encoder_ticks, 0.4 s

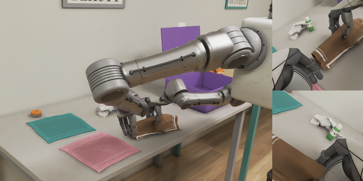R joints 32 18 -66 102 0 -86 81, 554 12 48, 0 6 -100, 100 -7 0, 14, tips 16 37 133, 25 67 134, 6 65 134, -12 67 130. L joints 42 70 -84 122 33 -31 62, 487 218 72, -21 -19 -96, -87 48 10, 32, tips 15 -26 134, 25 -75 135, 7 -75 135, -11 -75 131. Torso joints 827. Base. Camera -357 1099 667, 66 -69 -31, -71 -71 7
2409,2255,1300,3213,2048,1069,2968,14,16,37,133,25,67,134,6,65,134,-12,67,130,2524,2847,1097,3438,2424,1695,2756,32,15,-26,134,25,-75,135,7,-75,135,-11,-75,131,827,0,0,2048

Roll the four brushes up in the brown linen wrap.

2413,2255,1305,3218,2053,1063,2963,1,17,53,127,24,56,132,6,61,133,-12,66,130,2523,2847,1097,3438,2423,1695,2756,33,15,-26,134,25,-74,135,7,-75,135,-11,-75,131,827,0,0,2048
